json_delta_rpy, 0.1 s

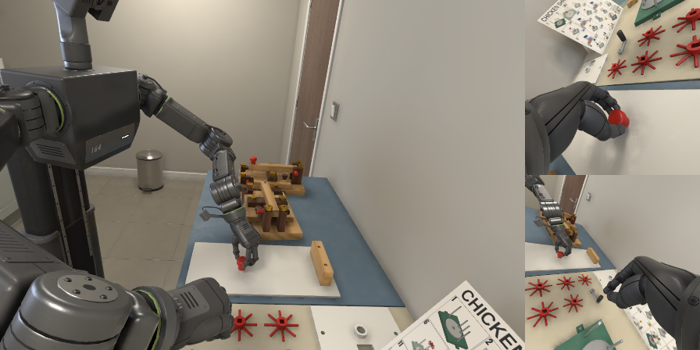R 570 -429 1133, -1 33 -94, 58 77 26, 0, tips 8 37 102, 17 40 105, 6 37 57, -8 35 51, -18 34 46. L 532 -45 915, 0 0 -100, -88 47 0, 22, tips 12 -19 105, 21 -53 105, 6 -55 105, -8 -34 49, -18 -33 44. Base. Camera 672 -680 1469, -16 90 -41, 97 21 10

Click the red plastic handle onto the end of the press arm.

{"left": {"position": {"x": -0.8, "y": 13.7, "z": 19.9}, "rotation": {"roll": 0.0, "pitch": 0.0, "yaw": 0.5}, "grip": 0.09}}
